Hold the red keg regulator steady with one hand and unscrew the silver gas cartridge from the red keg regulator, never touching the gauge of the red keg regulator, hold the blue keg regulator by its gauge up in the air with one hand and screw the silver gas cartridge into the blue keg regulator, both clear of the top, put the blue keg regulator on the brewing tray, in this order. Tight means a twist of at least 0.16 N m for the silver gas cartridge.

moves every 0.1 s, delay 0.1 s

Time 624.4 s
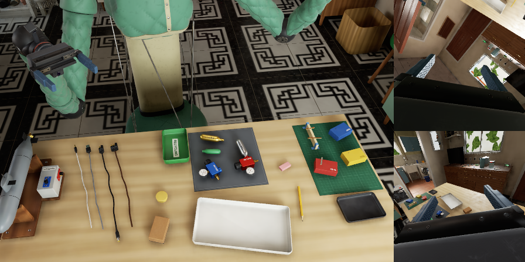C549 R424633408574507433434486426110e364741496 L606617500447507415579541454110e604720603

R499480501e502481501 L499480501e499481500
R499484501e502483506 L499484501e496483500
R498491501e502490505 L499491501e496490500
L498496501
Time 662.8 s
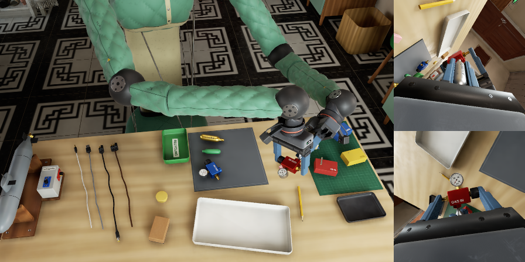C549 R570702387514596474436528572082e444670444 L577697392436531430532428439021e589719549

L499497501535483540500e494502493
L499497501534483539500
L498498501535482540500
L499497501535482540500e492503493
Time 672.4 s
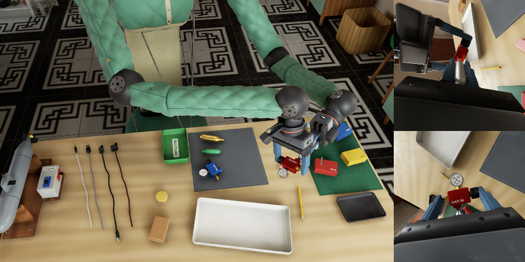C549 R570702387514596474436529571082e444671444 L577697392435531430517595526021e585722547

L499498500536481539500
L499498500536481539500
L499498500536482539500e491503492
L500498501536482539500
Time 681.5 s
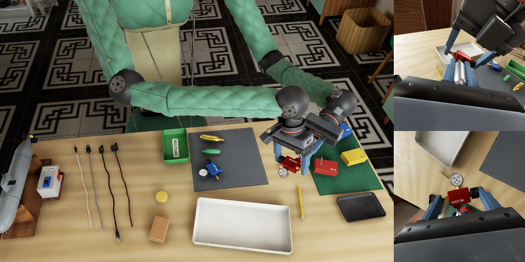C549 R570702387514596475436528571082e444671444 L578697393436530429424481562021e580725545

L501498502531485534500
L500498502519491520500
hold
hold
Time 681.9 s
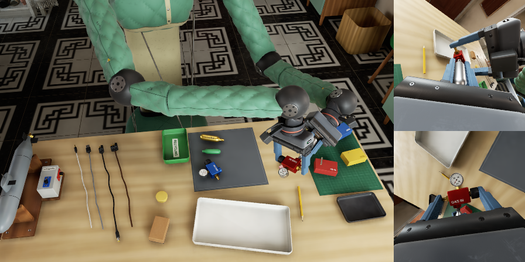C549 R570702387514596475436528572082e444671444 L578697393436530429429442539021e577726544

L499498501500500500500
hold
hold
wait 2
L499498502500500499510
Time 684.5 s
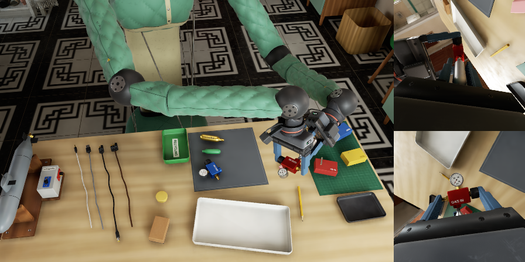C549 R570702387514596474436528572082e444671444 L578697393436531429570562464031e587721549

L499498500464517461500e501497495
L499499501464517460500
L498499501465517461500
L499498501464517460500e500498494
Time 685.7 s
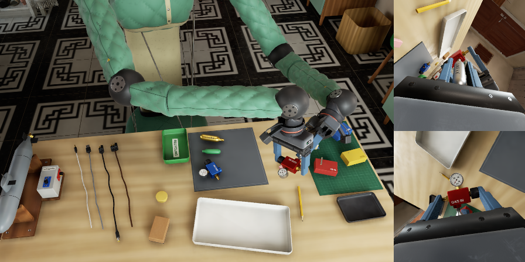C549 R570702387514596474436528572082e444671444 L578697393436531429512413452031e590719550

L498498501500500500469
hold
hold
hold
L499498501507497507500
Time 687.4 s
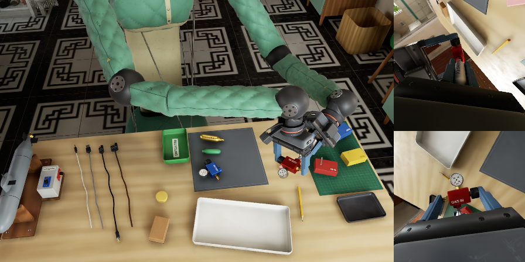C549 R570702387514596474436529571082e444670444 L577697393436531430557581483021e586721548

L499497501535482539500e492503493
L500498501536482540500
L499498500535482539500
L500498500535482539500e492502492
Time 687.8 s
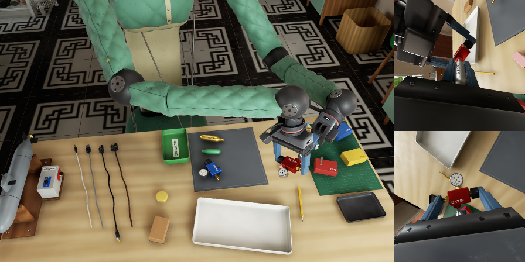C549 R570702387514596474436529571082e444671444 L577697393435531430501592539021e584722547

L499498501536482540500
L499498501536482539500
L500497501536483539500e493502491
L500497502536483539500
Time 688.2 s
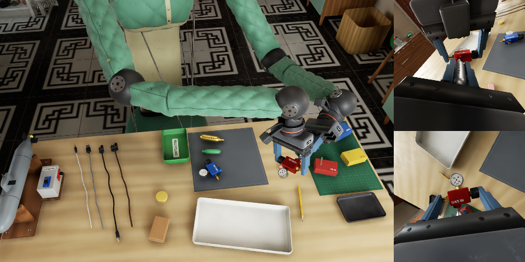C549 R570702387514596474436528572082e444671444 L578697393436531429443544570021e582724546

L500498502535483539500
L499498501536483540500e491502491
L499498501535483540500
L499497501529486532500
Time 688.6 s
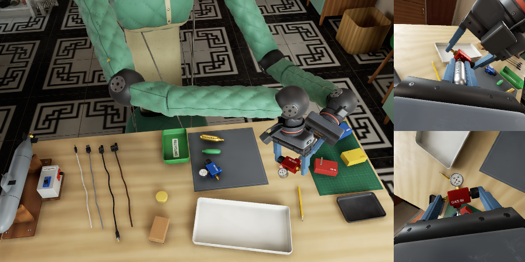C549 R570702387514596474436528572082e444671444 L578697393436530429423468556021e579725545

L500498502516493517500
hold
L499498501
hold
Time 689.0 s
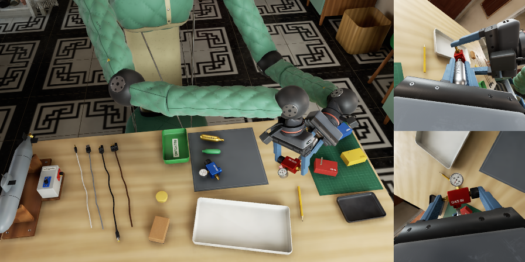C549 R570702387514596474436528572082e444671444 L578697393436531430429442539021e578725545

L501496503
L506494509
L510493513
L512492515e504499504
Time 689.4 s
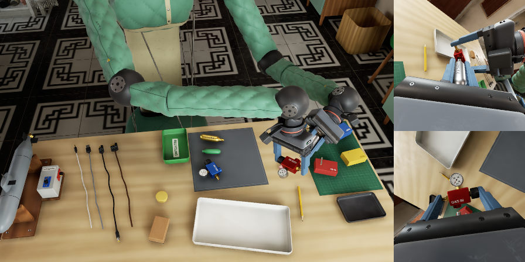C549 R570702387514596474436528572082e444671444 L581695396436531430429442539021e580725547

R498499503499498501500 L512491515e504498503
R494500504499495502500 L510492514e505498503
R491502506498492503500 L509493513e505497503
R488504507497490504500 L508494511
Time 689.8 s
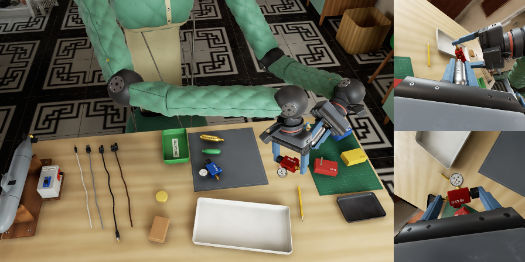C549 R568703388513596474431528567082e442671443 L586693402436531430429442539021e582725551

R487504509497488504500 L506494508
R486505510497486505500 L502496505
R485506512497484506500 L500498502
R484507512496484506500
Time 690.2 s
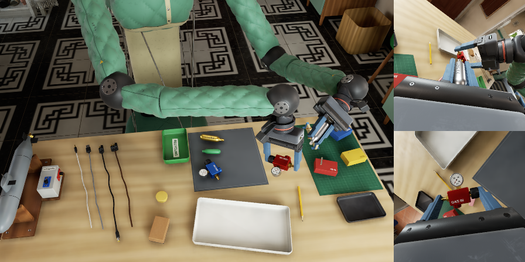C549 R563706392512595471417525550082e435672441 L588692404436531430429442539021e583725552

R485506512496484506500
R485505510496485506500
R486505510497486505500
R486505510497486505500
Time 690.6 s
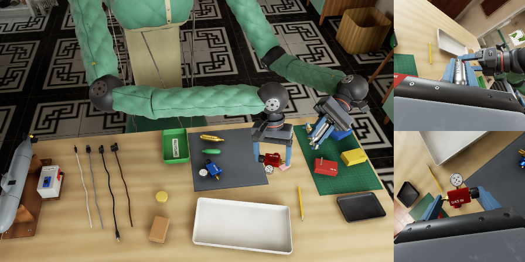C549 R557709396510594468406520529082e428673439 L588692404436531430429442539021e583725552

R487505511497486505500
R487504509497487505500
R488504509497488504500
R489504508497489504500
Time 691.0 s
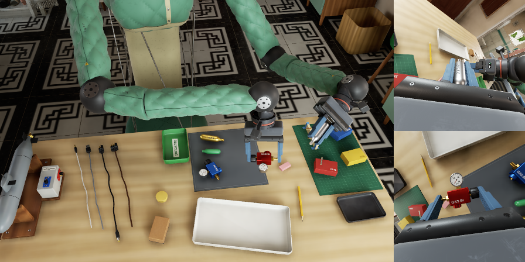C549 R552712400510593466401514509082e421673437 L588692404436531430429442539021e583725552

R489505508497489504500
R490504508497489504500
R489504507498490504500
R490504507498491504500
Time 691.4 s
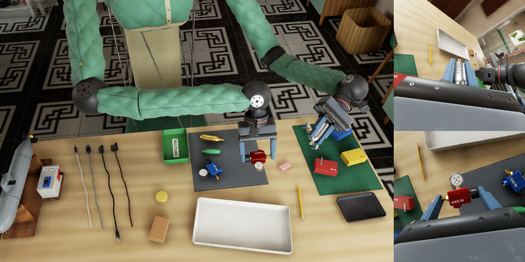C549 R548715403510593464401508492082e416672436 L588692404436531430429442539021e583725552

R491505507498491503500
R492506507498491503500
R492506506498492503500
R492506506498493502500
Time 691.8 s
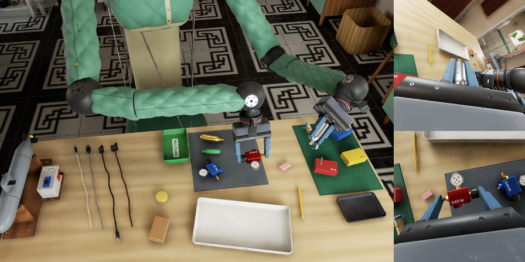C549 R545718406510592462402503479082e413672435 L588692404436531430429442539021e583725552

R493507506498493502500
R494510505499494502500
R495512503499496502500
R497513502
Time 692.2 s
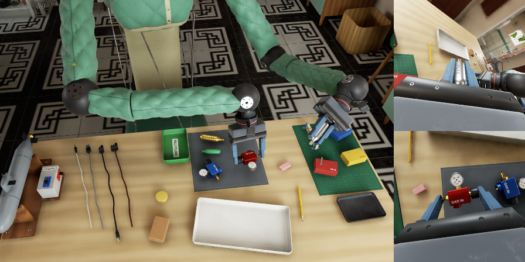C549 R542723408511592461404499471082e410673435 L588692404436531430429442539021e583725552

R498512501
R499510501
R498508501
R499507501
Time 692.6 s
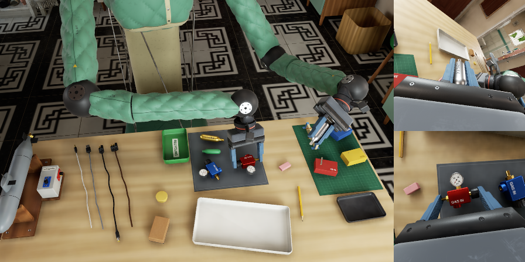C549 R542728408511591461404499471082e410675436 L588692404436531430429442539021e583725552

R499505501
R499502501
hold
hold
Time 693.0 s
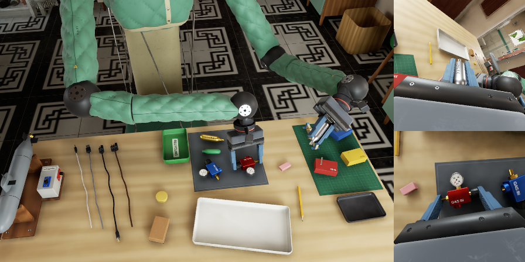C549 R542730408511591461404499471082e410676437 L588692404436531430429442539021e583725552

R499498501500500500500
hold
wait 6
R499498501500500500516
hold
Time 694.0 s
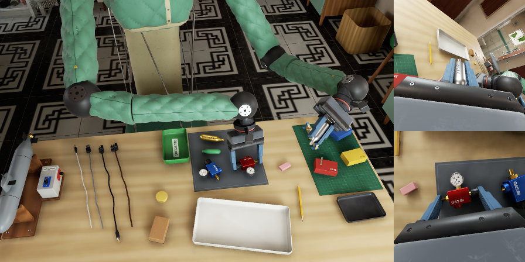C549 R542730408511591461404499471086e410676437 L588692404436531430429442539021e583725552

hold
hold
R499497501
R498489503
R497480505
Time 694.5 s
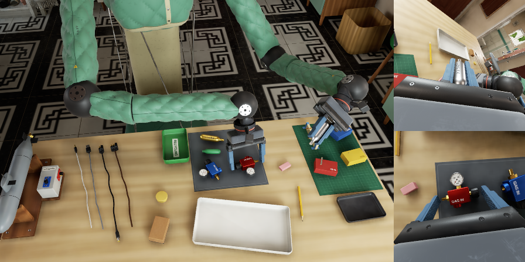C549 R542728408511591461404499471098e410675436 L588692404436531430429442539021e583725552

R497471506500499500500
R496466506500498500500
R493466505500493501500
R488472503501488502500
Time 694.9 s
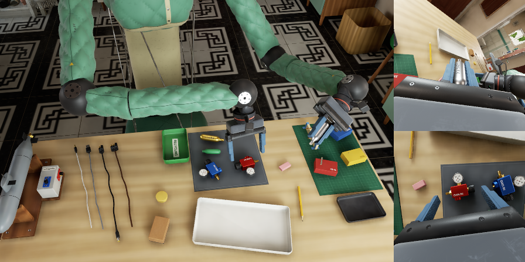C549 R541716410512591462406499467098e407670433 L588692404436531430429442539021e583725552

R485480499501484502500
R484488496501482502500
R484494496502481502500
R484496496502481502500
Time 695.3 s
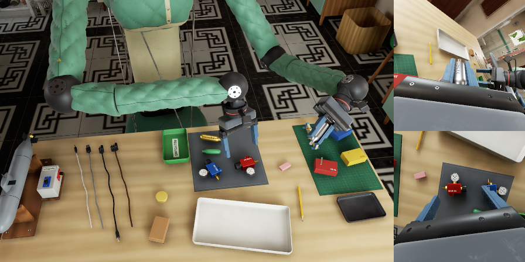C549 R534711409519593467417497444098e398665431 L588692404436531430429442539021e583725552

R484498495501481502500
R484499495501481502500
R484499495502481502500
R484499496502481502500
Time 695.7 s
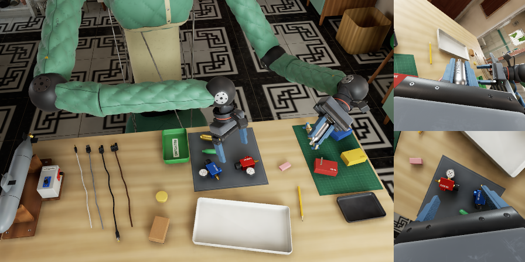C549 R528711407524594475436496423098e389661429 L588692404436531430429442539021e583725552

R484500495501481502500
R484500495501481502500
R484499495501482502500
R483499495502481502500
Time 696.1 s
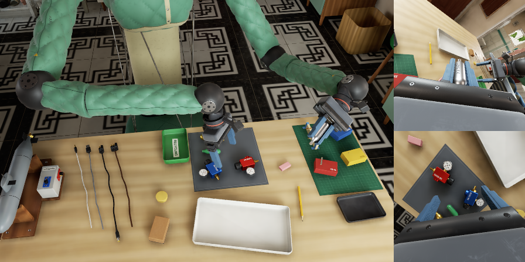C549 R522711404526595483460495408098e382658429 L588692404436531430429442539021e583725552

R484499496502482502500
R484500496501483502500 L498497501
R485500496501483502500 L492496501499503500500
R485499496501484502500 L485495501497506500500
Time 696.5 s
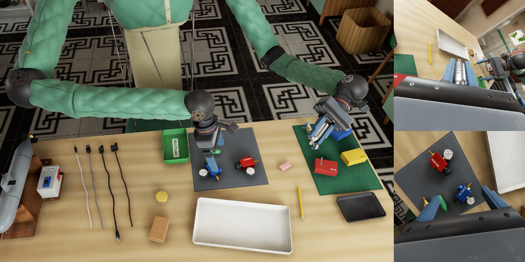C549 R515712402527596493486496401098e376656429 L587692404435530430430442541021e583725552

R487499496501485501500 L479495502496509499500
R487499497501486501500 L476494502496511499500
R488499497501487502500 L475493502496512499500
R489499497501488502500 L475493502496512500500e493498482
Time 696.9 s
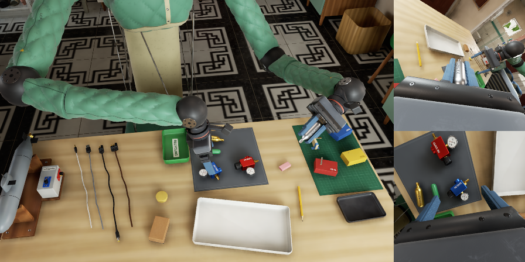C549 R510712401525597499507498400098e373654428 L577690404425527439436445554021e582724549

R489499497501489501500 L476493503496512500500
R489499498501490501500 L477493503496511500500
R491499498500491501500 L480494502496509499500
R492499499500491501500 L482495502497508499500
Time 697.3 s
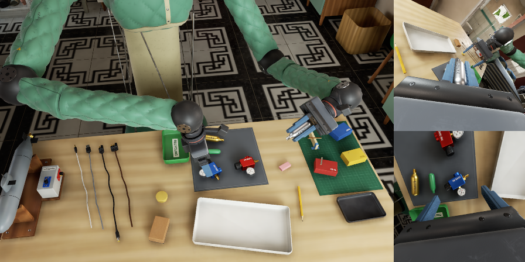C549 R506712399523597504522499402098e371653428 L568688405417524450445449567021e580724544

R493499499501493501500 L486495502498506500500
R494499499501494501500 L489496502498505500500
R495499499500495500500 L493497501
R495499499500496500500
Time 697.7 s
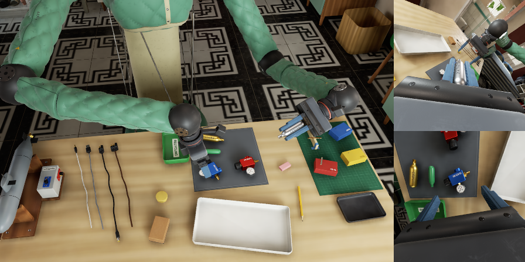C549 R504712398522597507531500405098e370652428 L564687405413523456450451572021e580723542

R496499500500497500500 L498498501500501500500
hold
hold
hold
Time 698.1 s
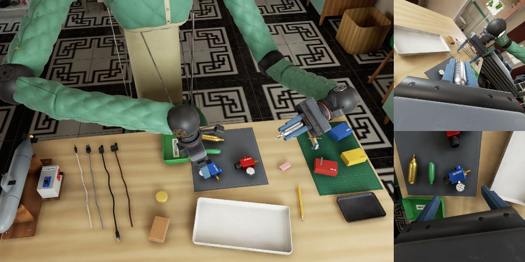C549 R504712398521597508534500406098e370652428 L564687405413523456451451572021e580723542

R499503501500500500460
R499508501500500500460
R499512501500500500460
R500513501500499500460
R500515501500499500471
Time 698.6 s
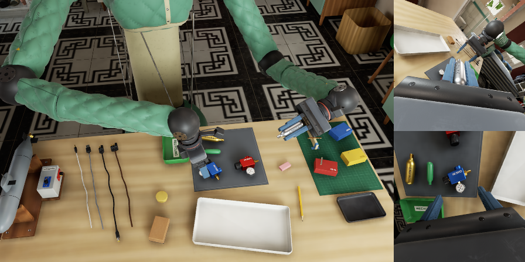C549 R504717398521597508534500406062e370655429 L564687405413523456451451572021e580723542

R501516501
R501516501
R501515502
R500514502
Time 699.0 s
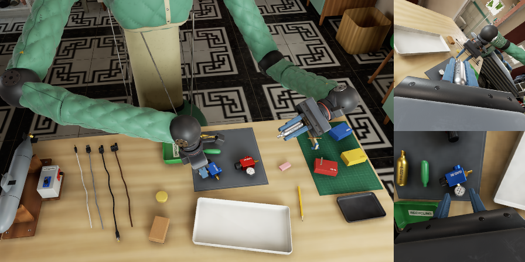C549 R504724398521597508535500406044e372658430 L564687405413523456451451572021e580723542

R500512501
R500510501
R500507501
R500503501
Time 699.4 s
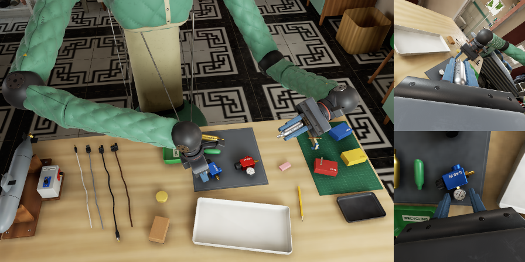C549 R505729399521597508535500406044e373661431 L564687405413523456451451572021e580723542

R499501501
hold
hold
hold
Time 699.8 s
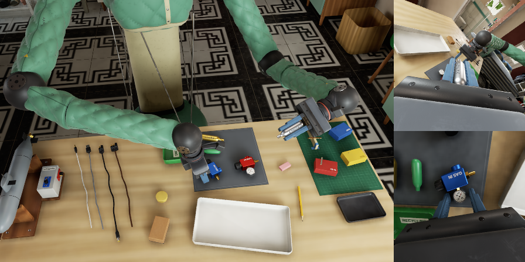C549 R505731399521597508535500406044e373661431 L564687405413523456451451572021e580723542

R499498500500500500460
R499498500500500500460
R499498501500500500460
R499499501500500500469
hold
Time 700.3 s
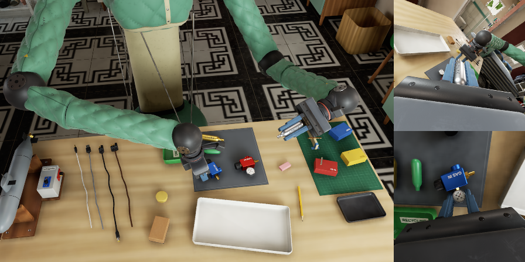C549 R505730399521597508535500406027e373661431 L564687405413523456451451572021e580723542

hold
R499493501
R499482501
R501471499499500499500
R503464497499501497500
R508462493499501494500 L494499499
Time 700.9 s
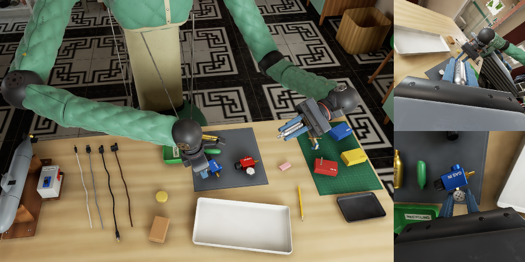C549 R506723398522597507535499406027e372657429 L564687405413523456451451572021e580723542

R515465488498501491500e505492497 L485501494e490502489
R519469485497502489500 L477503489e485503486
R519473484496502488500 L471504486e483503484
R516478486497502488500 L471504486
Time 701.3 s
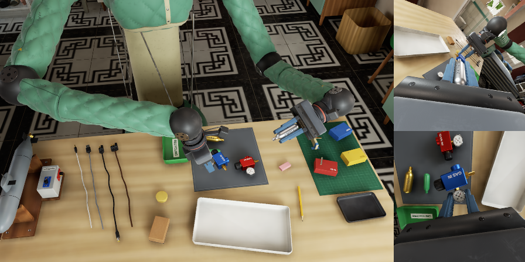C549 R512709393534594503532492406027e372654428 L557689402413523456451451572021e575725538

R514481488497502490500 L472504487
R512483490497502492500 L473504488
R510487493498501494500 L477503489499499499500
R506491496499501495500 L480502491e487501487
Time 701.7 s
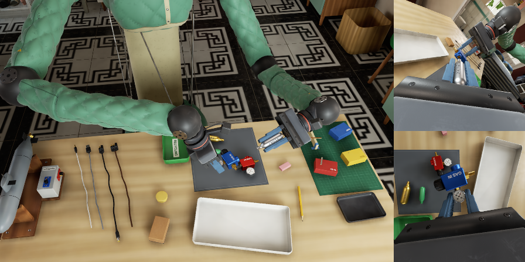C549 R518702387546589499528484405027e373654429 L546691396413523456451451572021e570726535

R503493498 L484501493
L489500496500500500500
R500497500499500499500 L493499498
hold
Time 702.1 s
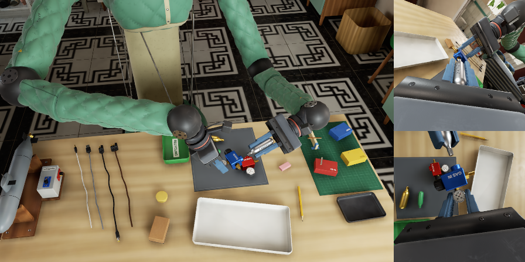C549 R520701386549587498527483405027e373655429 L540692393413523456450452572021e567727533

L498498500
hold
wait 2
L497500500500501500500
L496502499500502500500
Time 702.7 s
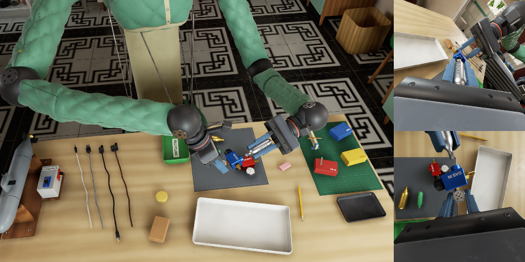C549 R520701386549587497527482405027e373655429 L539692393413523456450452572021e567726533

R498497501 L495502499500502500500
L496501499501502500500
L496500500
L497499500
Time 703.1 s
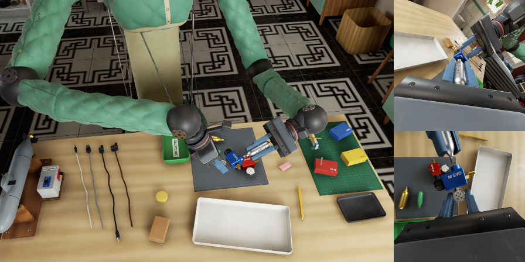C549 R520700386549587497527482405027e373655429 L538694392412523459453451573021e567726531

L497499500
hold
L498498500
L498498500
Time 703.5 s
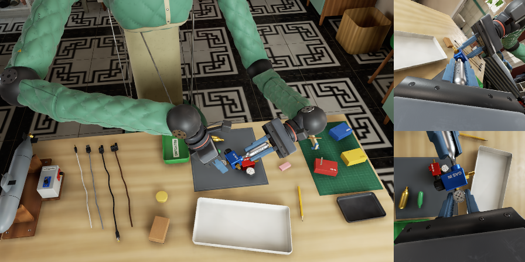C549 R520700386549587497527482405027e373655429 L537694392412523459453451573021e566726531

hold
hold
R500498501 L499498501
hold
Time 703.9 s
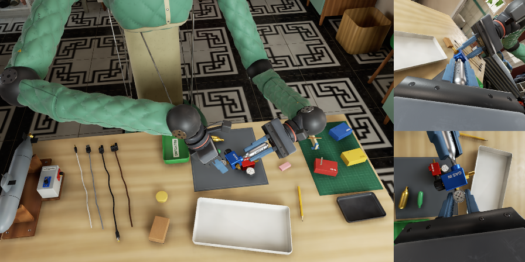C549 R520700386549587497527482405027e373655429 L537694391412523459453451573021e566726531

L499498501498500500500
L499499501493502497500
L498499501486504493500
R499498501 L498498501477506489500e496498494
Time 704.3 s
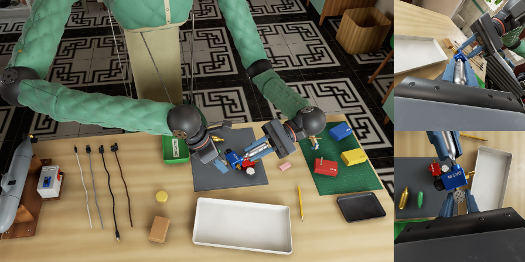C549 R520701386549587497527482405027e373655429 L537694391412523459453461579021e566726531

L498498501469508486500
L498498500462510482500
L498499500456512479500e497498493
L498499501453512478500
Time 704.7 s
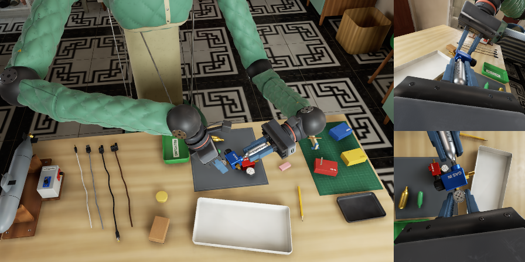C549 R520701386549587497526482405027e373655429 L537694391412523459463519591021e566726531

L498499501453512478500
L498498501453512478500e498498494
L498498501453513478500
L498499501454512478500e496498493
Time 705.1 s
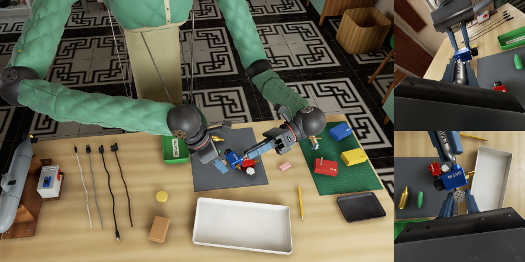C549 R520701386549587497526482405027e373655429 L537694391412523459494581558021e565726531

L498499501454512478500
L498499500453512478500e498498493
L498498500453513478500
L498498501453512478500e498498493
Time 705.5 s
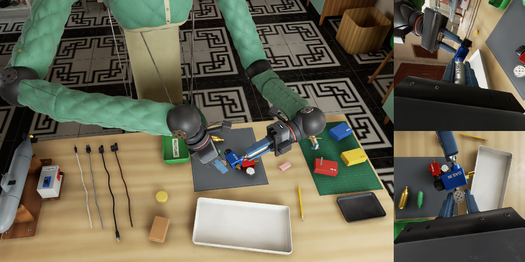C549 R520701386549587497526482405027e373655429 L537694391412523459528596492021e565726530

L498498501453512478500
L498499501454512478500e497498494
L498499501454512478500
L498499501454512478500e497498494
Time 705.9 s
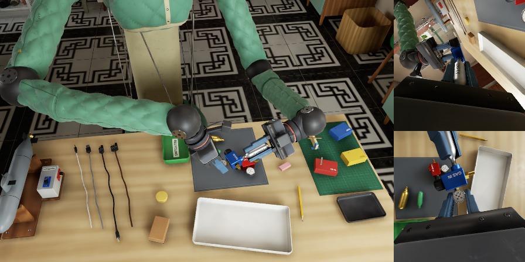C549 R520701386549587497527482405027e373655429 L536694391412523459547555431021e565726531

L498499500453512478500
L498498500454512478500e498498493
L498498501453512477500
L498498501454512478500e498498494
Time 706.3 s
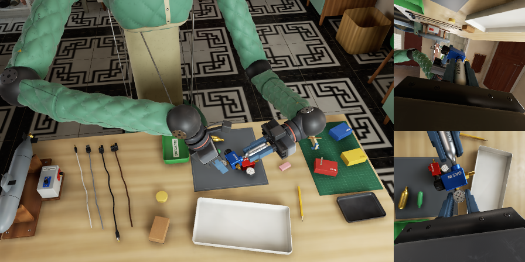C549 R520701386550587497527482405027e373655429 L536694391412523459538483409021e565726531

L498499501453512478500
L499499501452512478500
L500498501453512478500e499498494
L500498501454512478500
